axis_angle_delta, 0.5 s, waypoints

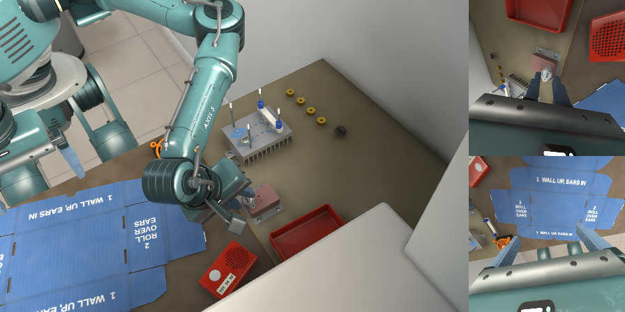R 417 13 987, 0 0 -100, 0 -100 0, 110. L 510 292 836, -12 53 -84, -8 -85 -52, 24. Base. Camera 872 147 1459, -57 23 -79, 49 86 -10

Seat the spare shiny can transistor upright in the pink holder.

right position: 0.0 0.0 0.1
left position: 0.3 -0.3 -0.3; rotation: 0.82 0.58 -0.06 10.5
base: 0.0 0.0 0.0
